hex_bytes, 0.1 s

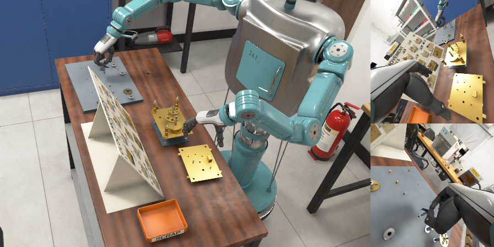R -238 973 1365, -4 100 -4, -73 -5 -68, 0, tips 18 36 106, 19 52 108, 7 45 64. L 167 860 865, 0 100 0, 92 0 -39, 96, tips 15 12 123, 21 -106 124, 4 -106 125. Base. Camera 1892, 8 68 73, 99 -12 0

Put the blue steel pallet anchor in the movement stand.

83F8027D8800800800FEB800800800800800800800800800800800800800800800000800800800800800800800800800800800800
